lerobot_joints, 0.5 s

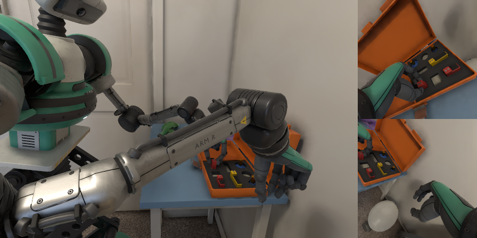R joints 55 61 -42 101 70 -65 4, 564 -272 911, 0 0 -100, 90 44 0, 24, tips 15 27 124, 24 66 125, 7 66 125, -10 41 66, -22 39 60. L joints 37 12 -41 102 3 -89 44, 534 32 810, -1 -1 -100, -100 -4 2, 12, tips 15 -32 124, 24 -58 125, 6 -59 125, -10 -42 56, -22 -42 51. Torso joints 223. Base. Camera 346 -593 1175, 8 95 -31, 100 -8 3
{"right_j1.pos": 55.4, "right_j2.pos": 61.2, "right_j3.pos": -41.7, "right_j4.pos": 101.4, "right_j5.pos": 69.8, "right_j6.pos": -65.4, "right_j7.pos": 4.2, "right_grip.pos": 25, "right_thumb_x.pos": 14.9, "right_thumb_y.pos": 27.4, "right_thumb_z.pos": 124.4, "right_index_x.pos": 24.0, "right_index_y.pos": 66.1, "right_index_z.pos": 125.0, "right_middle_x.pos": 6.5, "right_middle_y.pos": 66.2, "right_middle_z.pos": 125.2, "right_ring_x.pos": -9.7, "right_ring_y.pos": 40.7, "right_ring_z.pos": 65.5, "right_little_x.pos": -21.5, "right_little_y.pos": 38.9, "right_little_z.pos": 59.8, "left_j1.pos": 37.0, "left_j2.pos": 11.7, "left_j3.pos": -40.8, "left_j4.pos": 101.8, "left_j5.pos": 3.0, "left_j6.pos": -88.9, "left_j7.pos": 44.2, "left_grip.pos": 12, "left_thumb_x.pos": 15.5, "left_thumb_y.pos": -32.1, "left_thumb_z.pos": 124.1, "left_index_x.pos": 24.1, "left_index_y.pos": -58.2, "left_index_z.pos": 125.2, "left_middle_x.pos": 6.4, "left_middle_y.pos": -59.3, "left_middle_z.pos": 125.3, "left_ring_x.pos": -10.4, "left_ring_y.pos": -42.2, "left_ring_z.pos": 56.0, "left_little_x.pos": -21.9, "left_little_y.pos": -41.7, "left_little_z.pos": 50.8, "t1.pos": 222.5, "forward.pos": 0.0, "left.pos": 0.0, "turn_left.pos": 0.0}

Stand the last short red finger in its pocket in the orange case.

{"right_j1.pos": 55.4, "right_j2.pos": 61.2, "right_j3.pos": -41.7, "right_j4.pos": 101.4, "right_j5.pos": 69.8, "right_j6.pos": -65.4, "right_j7.pos": 4.2, "right_grip.pos": 25, "right_thumb_x.pos": 14.9, "right_thumb_y.pos": 27.0, "right_thumb_z.pos": 124.3, "right_index_x.pos": 24.0, "right_index_y.pos": 66.2, "right_index_z.pos": 124.9, "right_middle_x.pos": 6.5, "right_middle_y.pos": 66.3, "right_middle_z.pos": 125.2, "right_ring_x.pos": -9.8, "right_ring_y.pos": 41.0, "right_ring_z.pos": 65.3, "right_little_x.pos": -21.3, "right_little_y.pos": 38.9, "right_little_z.pos": 60.0, "left_j1.pos": 36.6, "left_j2.pos": 11.8, "left_j3.pos": -40.9, "left_j4.pos": 101.2, "left_j5.pos": 2.7, "left_j6.pos": -87.9, "left_j7.pos": 44.3, "left_grip.pos": 0, "left_thumb_x.pos": 17.0, "left_thumb_y.pos": -43.2, "left_thumb_z.pos": 121.1, "left_index_x.pos": 22.9, "left_index_y.pos": -52.2, "left_index_z.pos": 123.2, "left_middle_x.pos": 6.1, "left_middle_y.pos": -54.3, "left_middle_z.pos": 123.3, "left_ring_x.pos": -10.6, "left_ring_y.pos": -42.5, "left_ring_z.pos": 55.7, "left_little_x.pos": -21.5, "left_little_y.pos": -41.7, "left_little_z.pos": 50.7, "t1.pos": 222.5, "forward.pos": 0.1, "left.pos": -0.2, "turn_left.pos": 0.0}
